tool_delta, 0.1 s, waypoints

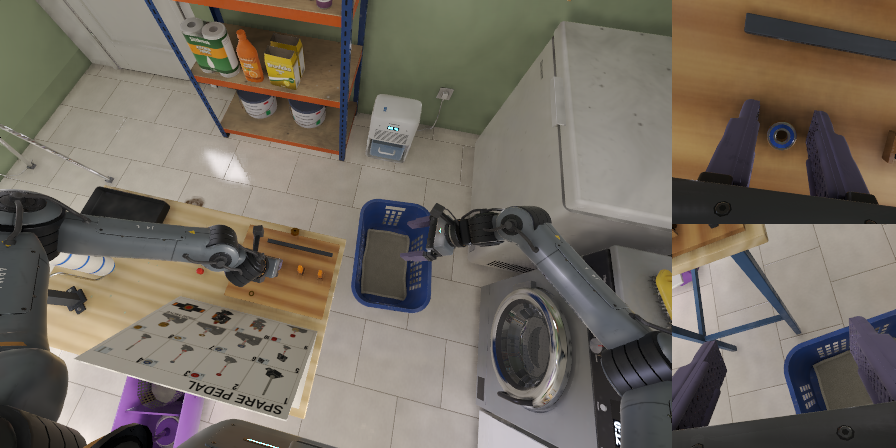R 210 750 242, -64 76 12, 30 11 95, 94. L -194 820 195, 7 96 28, 97 0 -24, 38. Base. Camera 844, 0 93 36, 100 0 0

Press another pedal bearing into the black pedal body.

R500500499 L500500499499500501478 B500500500
